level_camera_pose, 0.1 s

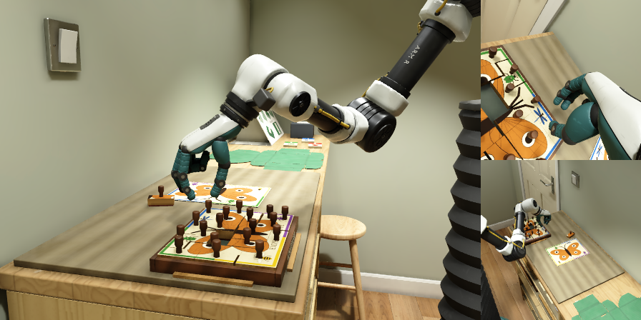R -64 192 708, -1 100 4, -99 0 -17, 26, tips 15 26 124, 24 67 125, 6 68 125, -10 40 66, -22 39 60. Base. Camera 277, 0 19 98, 100 -1 0
R484548427499600504401500483026t500500500i500500500m500500500r500500500l500500500 B500500500

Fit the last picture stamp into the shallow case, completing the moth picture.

R476548440499600502406500466027
